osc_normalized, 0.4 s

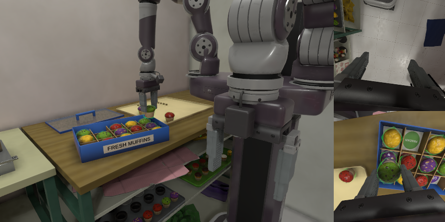R 195 -366 126, -1 0 -100, 100 5 -1, 51. L 467 175 172, 0 0 -100, 0 100 0, 94. Base. Camera 747 283 358, -68 -67 -28, -70 72 -2

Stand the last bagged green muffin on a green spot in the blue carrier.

[0.380, 0.223, -0.040, 0.005, -0.003, -0.077, -0.04, 0.002, 0.002, -0.002, 0.000, 0.000, 0.000, -1.00, 0.000, 0.000, 0.000]
